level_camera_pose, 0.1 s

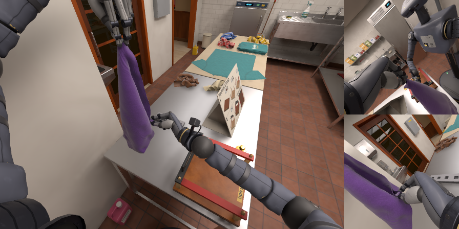R -85 404 372, -99 10 10, 10 0 100, 0, tips 14 41 125, 16 52 126, 6 45 63, -10 43 56, -22 42 51. L -125 111 369, 25 95 -19, -75 32 58, 0, tips 13 -41 125, 24 -48 125, 6 -51 126, -10 -43 56, -22 -42 51. Base. Head 14 45. Camera 694, 0 71 71, 100 0 0
R479601343401510510510500600000t500500500i500500500m500500500r500500500l500500500 L469528342525595481425532558000t500500500i500500500m500500500r500500500l500500500 B500500500 E500500

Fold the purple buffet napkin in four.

R482600341402513511511500599000t502513495i502488496 Lt504487496i498505498m499507497
